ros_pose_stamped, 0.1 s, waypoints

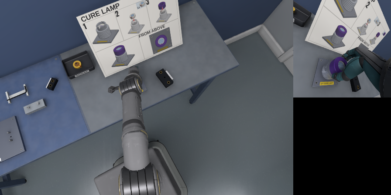R 459 -157 79, 0 1 -100, 83 -55 -1, 46, tips 13 10 105, 18 69 105, 3 69 106. Base. Camera 136 -56 904, 26 -13 -96, -47 -89 0
pose: {position: {x: 0.4586, y: -0.1573, z: 0.0786}, orientation: {x: -0.881, y: -0.472, z: -0.004, w: 0.006}}
gripper: {position: 0.0464}
thumb: {thumb_x: 0.0130, thumb_y: 0.0101, thumb_z: 0.1046}
index: {index_x: 0.0183, index_y: 0.0693, index_z: 0.1051}
middle: {middle_x: 0.0033, middle_y: 0.0689, middle_z: 0.1055}
base: {forward: 0.0000, left: 0.0000, turn_left: 0.000}

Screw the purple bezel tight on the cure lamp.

pose: {position: {x: 0.4580, y: -0.1579, z: 0.0786}, orientation: {x: -0.996, y: -0.092, z: 0.001, w: 0.000}}
gripper: {position: 0.0315}
thumb: {thumb_x: 0.0139, thumb_y: 0.0290, thumb_z: 0.1016}
index: {index_x: 0.0173, index_y: 0.0561, index_z: 0.1039}
middle: {middle_x: 0.0036, middle_y: 0.0598, middle_z: 0.1040}
